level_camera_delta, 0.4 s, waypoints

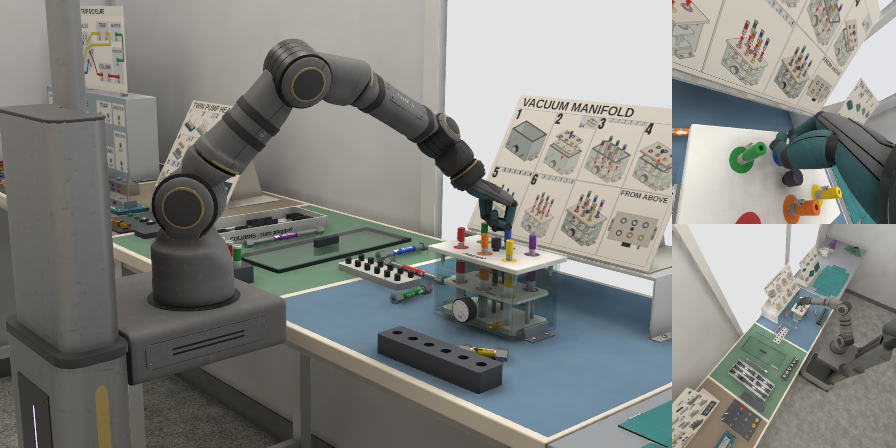R 289 404 1587, 3 100 0, 99 -3 -10, 0, tips 29 55 86, 17 35 54, 5 33 53. Base. Camera 553, 0 23 97, 100 0 0

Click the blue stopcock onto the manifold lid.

R484483520500500503500t500501500i500500500m500501501 B500500500
